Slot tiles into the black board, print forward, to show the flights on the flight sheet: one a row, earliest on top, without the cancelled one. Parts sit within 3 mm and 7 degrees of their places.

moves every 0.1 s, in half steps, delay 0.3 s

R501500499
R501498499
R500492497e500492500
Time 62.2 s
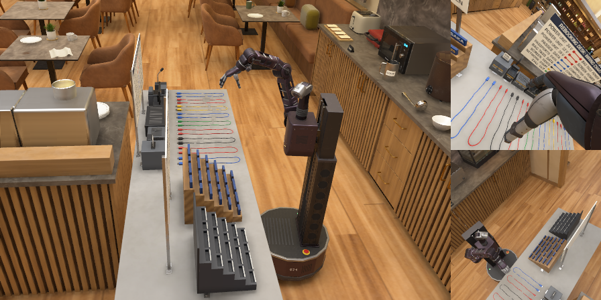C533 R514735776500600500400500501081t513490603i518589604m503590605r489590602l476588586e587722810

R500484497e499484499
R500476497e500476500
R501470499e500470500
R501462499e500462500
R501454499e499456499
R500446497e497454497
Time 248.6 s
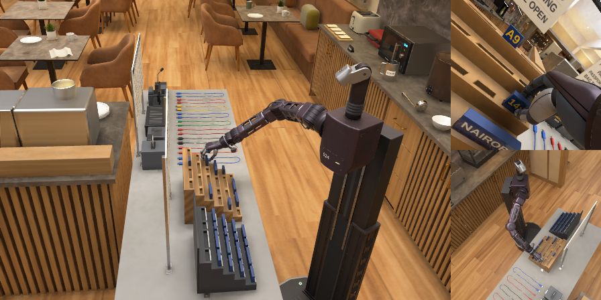C533 R487804699466594496407466489020t513523605i520556606m506555605r491534555l482533550e576731704

Rt500506500i500493499m500495500
Rt500506500i500492499m500495500
Rt500501500i500498500m500494500
Rt500504498i499497499m500499499
Rt501510497i499496498m499498498r500500499l500500499
Rt501513496i499495498m499498498r500500498l501500498
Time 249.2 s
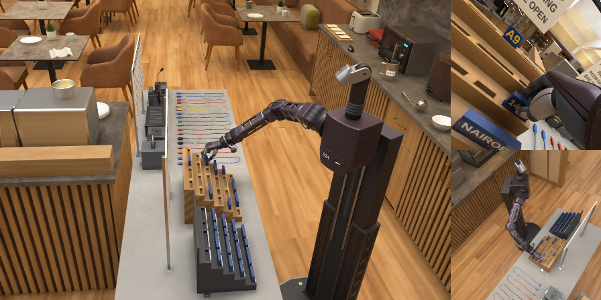C533 R487804699466594496407466489010t513527606i521549606m506550606r491534555l482533550e576731704

R502496496m499496498
R502480496i499494498r500500498l501500498
R503464494r500500498l501500498
R515448488r500500498
R528438475e564512515
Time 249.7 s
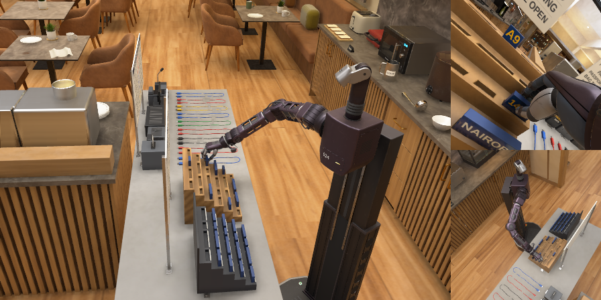C533 R487804699466594496407466489009t513528605i520549606m505550605r492534553l482533548e577731704

R534438444r500500498l500500498e578548500
R531446410e566576479
R520466387e542592459
R509482376498498498500r500501498l500501498e515584452
R505492373e497574448
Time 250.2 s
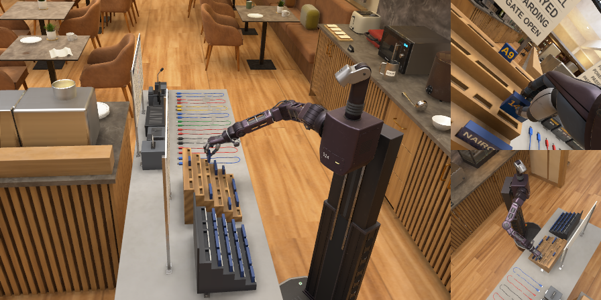C533 R492792693466594496407466489008t512528605i520548606m505549605r492534550l483533546e592739705

R504494371496500498500e486566445
R507494373e482560444
R507494373496500498500r500501499l500501499e476558440
R507494373496498498500
R505494373496498498500
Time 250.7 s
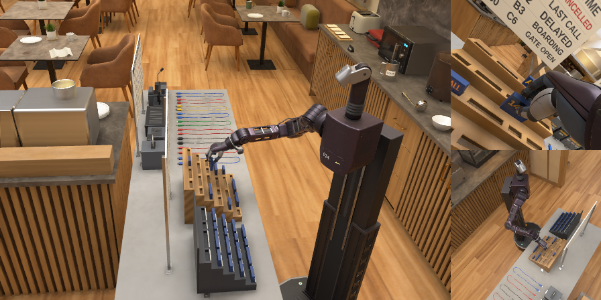C533 R494788664467594495406466490008t512528605i520548606m505549605r492535548l482534544e593757692

R505494373
R507492375498500498500
R507492375496500498500
R507492373
R507494373496498498500
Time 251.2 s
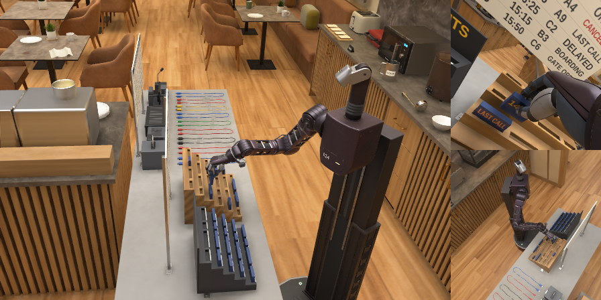C533 R495787635468594493406467490008t512528605i520548606m505549605r492536547l482535543e585770674

R507494375
R507494377
R507494375498500498500
R507494375496500498500
R507492375
